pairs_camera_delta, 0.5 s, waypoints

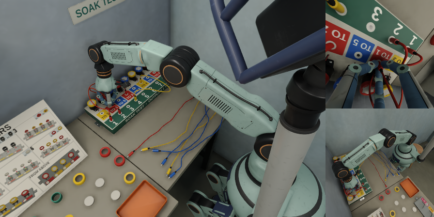R -247 -21 982, -3 79 61, -65 45 -61, 5, tips 0 -12 147, 8 6 146, -9 3 145. Base. Camera 781, -3 -65 -76

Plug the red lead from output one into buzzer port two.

position x=+0 y=-1 z=-1 grip=+10 thumb thumb_x=+0 thumb_y=-8 thumb_z=-1 index index_x=+6 index_y=+3 index_z=+0 middle middle_x=-5 middle_y=+3 middle_z=+0 | base forward=+0 left=+0 turn_left=+0.0
